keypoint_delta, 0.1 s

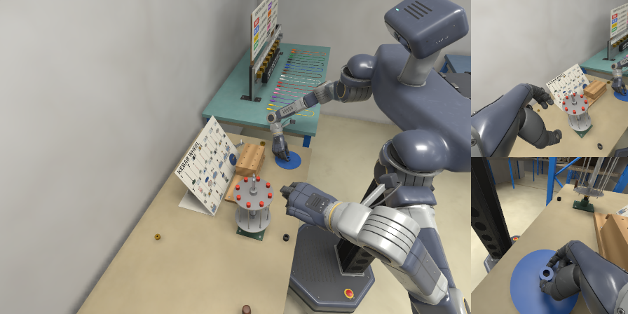R 259 1014 1002, 47 87 -16, -32 0 -95, 13, tips 15 27 124, 16 66 125, 6 44 72, -10 40 64, -21 39 58. L 146 516 350, 2 91 42, 76 25 -59, 50, tips 14 -14 124, 24 -79 126, 6 -80 125, -10 -40 66, -21 -39 60. Base. Camera 1753, -3 71 71, 100 4 0

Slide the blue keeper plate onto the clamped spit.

R500496501496500488504500512t502519494i503481493m500500497r500500497l501501498 L500500500497499503503501498t500500500i500500500r500500500l501500499 B500500500
